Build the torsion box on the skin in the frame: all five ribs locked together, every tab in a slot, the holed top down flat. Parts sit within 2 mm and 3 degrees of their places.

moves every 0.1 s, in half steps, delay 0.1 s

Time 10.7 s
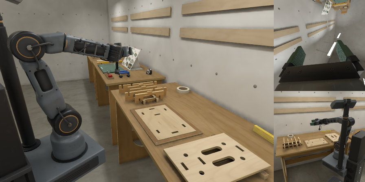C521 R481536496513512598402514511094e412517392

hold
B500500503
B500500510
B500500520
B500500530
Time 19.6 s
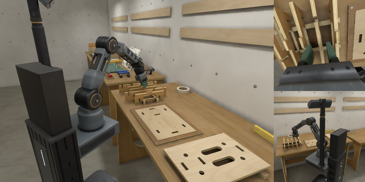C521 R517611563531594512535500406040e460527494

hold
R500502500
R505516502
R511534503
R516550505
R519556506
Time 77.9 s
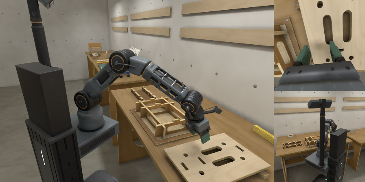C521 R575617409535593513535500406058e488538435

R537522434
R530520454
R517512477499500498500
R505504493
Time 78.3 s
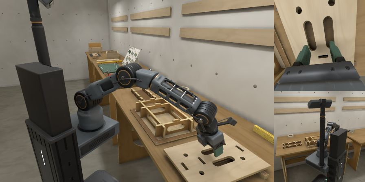C521 R584622393535593513535500407058e495551427

hold
hold
R507516505
R513534507
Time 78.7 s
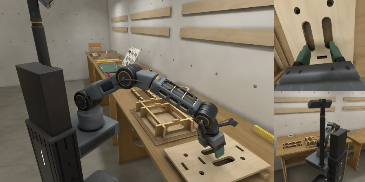C521 R584623393535593513535499407058e496552426

R520550507
R520554507
R518550508
R515538506500500500460
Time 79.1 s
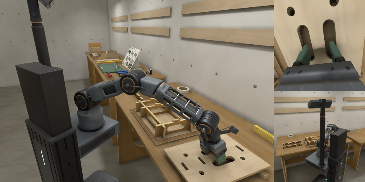C521 R588633394535593513536499407058e499559426

R509524504500500500460
R504512503500500500460
R503504501500500500460
R500500500500500500460
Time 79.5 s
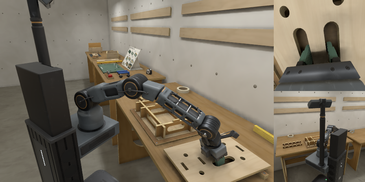C521 R590638395535593513536499407039e502563425

R500500500500500500463
hold
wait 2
R500468500
R500432500
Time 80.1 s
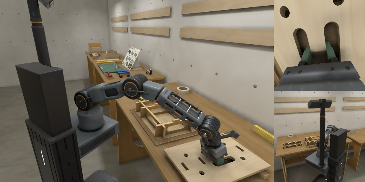C521 R590638395535593513536500407037e502564425

R501402497
R499394498
R500406500
R500428500
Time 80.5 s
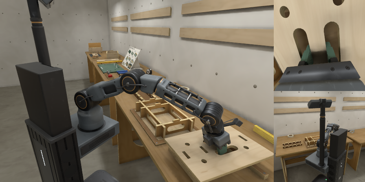C521 R590620395535593513536500407037e499557427

R500460500
R500486500
hold
hold
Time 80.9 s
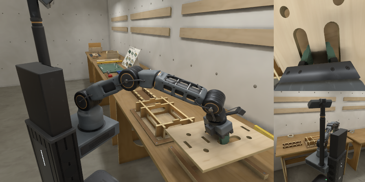C521 R590611395535593513536500407037e498555427

R488492520500512500500
R476490543500524500500
R466484559500530500500
R464486563500532500500
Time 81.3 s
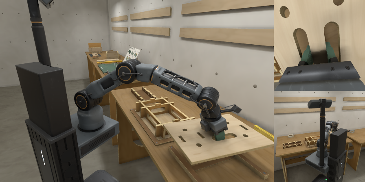C521 R587610401537593509523500403037e495548431

R464486563501532502500
R463486566499532503500
R463486566499534503500
R463486566501534502500
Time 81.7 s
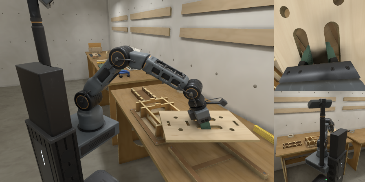C521 R580608413538593500500500400037e486534441

R463486566502534499500
R463488566500534500500
R463488566501534502500
R465488565501532502500
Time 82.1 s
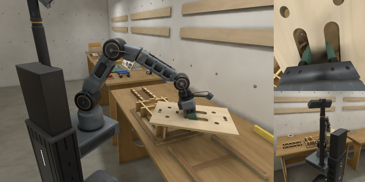C521 R571606430536593488470500405037e478526450

R463490566501534502500
R463492566503534501500
R463492566502534499500
R462494564500534500500
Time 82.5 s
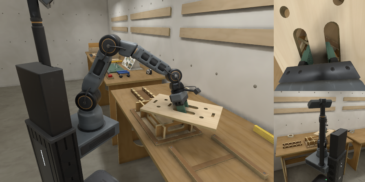C521 R563605444532593480446500416037e472522457

R461496567501534502500
R463500566501534502500
R463502566502534499500
R461506567502534499500
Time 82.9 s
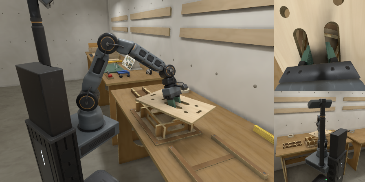C521 R554605458525593472425500434037e468521462

R463512566501534502500
R464522563501532502500
R467534557502528499500
R473542547502524499500
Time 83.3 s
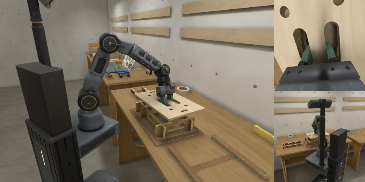C521 R547608471518593467412500453037e467521468

R484544529501514502500
R492540511501504502500
R496522502
hold
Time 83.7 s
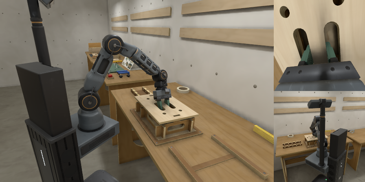C521 R543619478514593465407500464037e471523471

hold
R500496500
hold
R500498500502502499500
R501500502
R501504502
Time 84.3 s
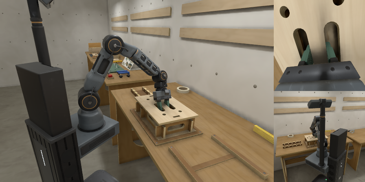C521 R543619478514593466406501465037e472524472

R500506500
R500508500
R498508501
R498508501
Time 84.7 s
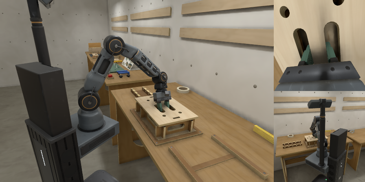C521 R544621478514593466406501465037e473524472

R500508500
R500508500
R500504500
R500504500500500500515
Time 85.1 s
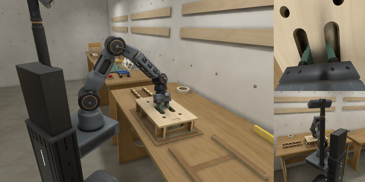C521 R543623478513593466406501465037e474525472

R500502500
R500500500
hold
hold
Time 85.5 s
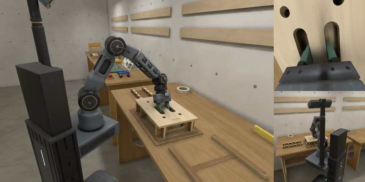C521 R543623478514593466406501465045e474525472

hold
hold
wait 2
R497470511
R491440521
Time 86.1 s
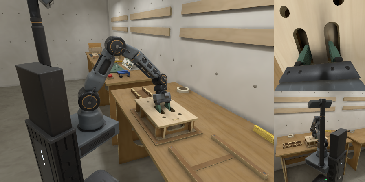C521 R543623478513593466406501465052e474525472

R482422526
R476420522
R458422511
R440428499
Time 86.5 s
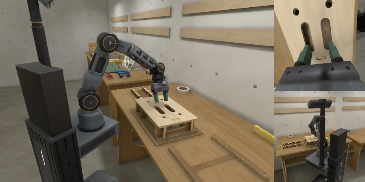C521 R540608483514593466406501465052e465521471

R430438488
R430448484
R439460483
R451470486
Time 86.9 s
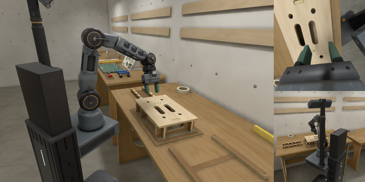C521 R524593481514593466407502465052e448515464

R473486492
hold
hold
hold
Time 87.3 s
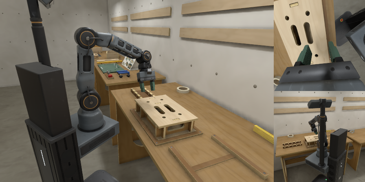C521 R519590479514593466406501465052e441515461

hold
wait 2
R500498500
hold
hold
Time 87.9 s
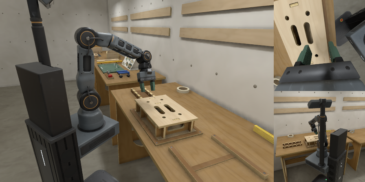C521 R519590479514593466406501465052e441515461

hold
hold
hold
hold
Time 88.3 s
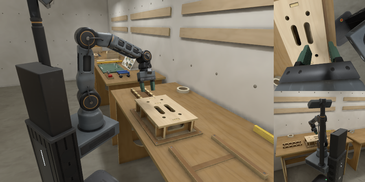C521 R519590479514593466406501465052e441515461

hold
hold
hold
hold
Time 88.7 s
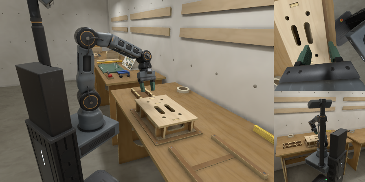C521 R519590479514593466406501465052e441515461

done
